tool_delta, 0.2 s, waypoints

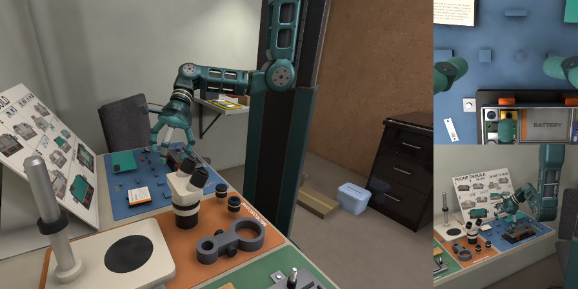R -141 281 595, -26 96 -14, 1 15 99, 85, tips 0 -50 152, 43 25 152, -46 26 153. Base. Camera 1160, 1 38 92, 100 -2 0

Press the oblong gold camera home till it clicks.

R502503501500499501499t500500500i500500500m502499500 B500500499
